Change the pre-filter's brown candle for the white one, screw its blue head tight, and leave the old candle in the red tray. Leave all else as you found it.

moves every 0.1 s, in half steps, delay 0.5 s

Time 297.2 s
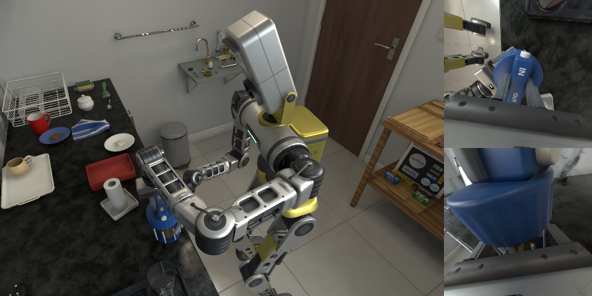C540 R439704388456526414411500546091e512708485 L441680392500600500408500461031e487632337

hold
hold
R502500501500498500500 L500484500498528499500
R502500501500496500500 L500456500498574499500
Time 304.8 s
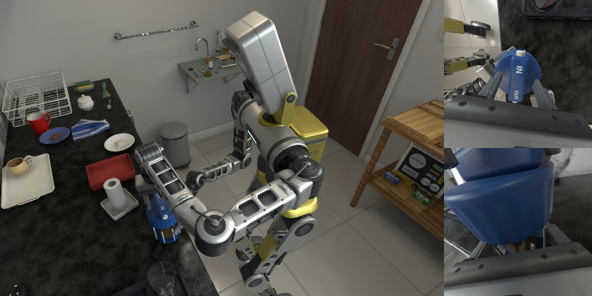C540 R439704388450526417415500552091e514709485 L441672392500600500400500506064e487632338

L500500500500622500500
L500500500500622500500e503486497
L499500502500622500500
L500500500500622500500e503488497
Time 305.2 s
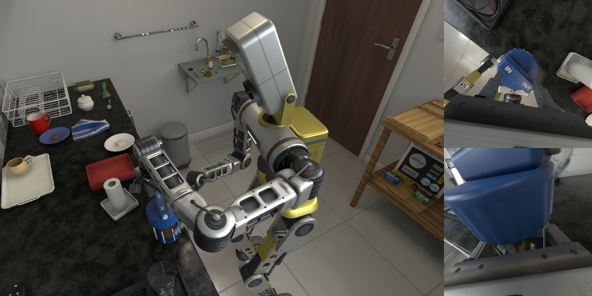C540 R439704388450526417415500552091e514709484 L441671392500600500442500582064e487631338

L500506500500622500500
L500530500500622500500
L500554500500612500460
L501542498500572500460
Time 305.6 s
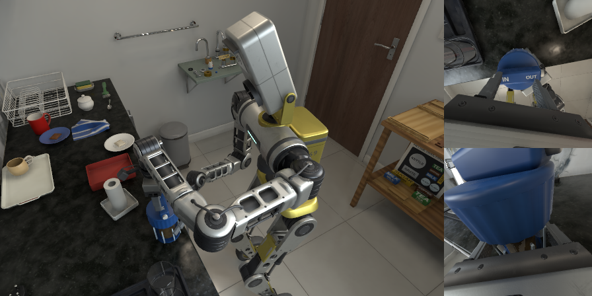C540 R439704388450526417415500552091e514709485 L441671392500600500517500599064e487629338

L500514500500528500460
L498500499500504500468
L498500499500492500500
L500500500500464500500
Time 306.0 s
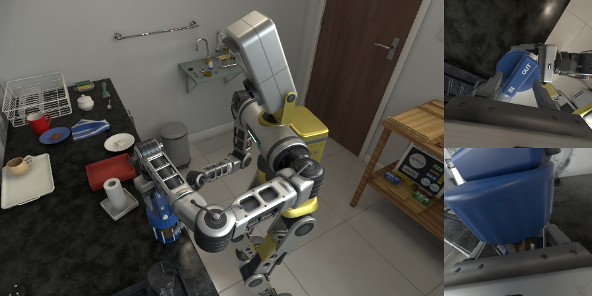C540 R439704388450526417415500552091e514709485 L441677392500600500587500550060e487632337

L500500500500434500500
L498500499500410500500
L498500499500398500500
L498500499500392500500
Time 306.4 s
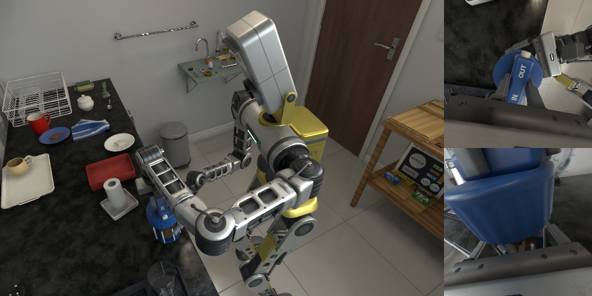C540 R439704388450526417415500552091e514709485 L441679392500600500590500543031e487633337

L498500499500398500500
L499494498500434500500
L499486498
hold
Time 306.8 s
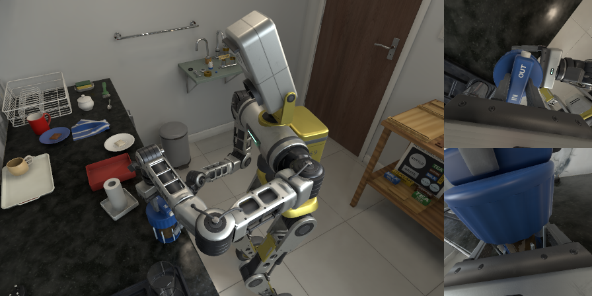C540 R439704388450526417415500552091e514709485 L441679392500600500552500585031e487633337

hold
L501498502500500500500
hold
hold
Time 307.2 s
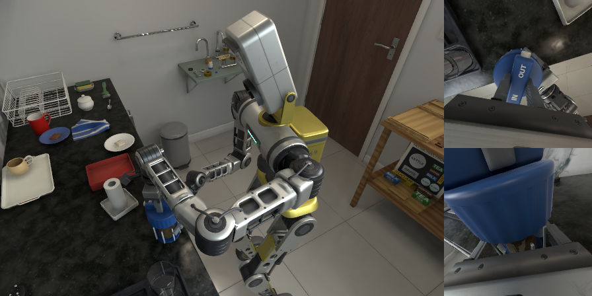C540 R439704388450526417415500552091e514709485 L441678392500600501506499600031e487632337

L498460499500468500500
R500500500500500500519 L494428494500438500500
L474436469500426500500
L451470443500424500500
L435492426500424500500
